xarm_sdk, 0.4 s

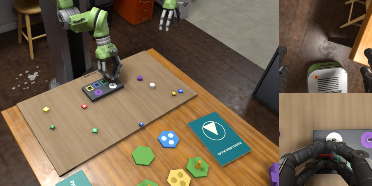R 458 -360 57, 39 -16 -91, -38 -92 0, 0, tips 18 -7 146, 18 6 146, -18 9 146, -18 -8 146. L 517 113 100, 19 -17 -97, -6 -99 16, 126, tips 18 74 147, 18 -74 147, -18 -74 147, -18 74 147. Camera 929 -1076 832, -29 64 -71, 87 49 7
right.set_servo_cartesian([457.8, -360.4, 57.2, -180.0, -24.8, -22.5])
right.set_gripper_position(0)
right.move_thumb(18.4, -7.0, 145.8)
right.move_index(18.4, 6.3, 145.9)
right.move_middle(-18.4, 8.9, 145.5)
right.move_ring(-18.4, -8.5, 145.5)
left.set_servo_cartesian([517.1, 112.8, 100.2, 170.8, -11.5, -1.9])
left.set_gripper_position(850)
left.move_thumb(18.4, 74.0, 146.6)
left.move_index(18.4, -74.1, 146.5)
left.move_middle(-18.4, -74.1, 146.5)
left.move_ring(-18.4, 74.1, 146.5)

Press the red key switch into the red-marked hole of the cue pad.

right.set_servo_cartesian([457.0, -359.4, 48.9, -180.1, -24.3, -22.4])
right.move_thumb(18.4, -5.1, 144.9)
right.move_index(18.4, 3.1, 144.7)
right.move_middle(-18.4, 3.3, 144.9)
right.move_ring(-18.4, -3.2, 144.9)
left.set_servo_cartesian([518.2, 111.9, 99.8, 170.9, -11.3, -1.9])
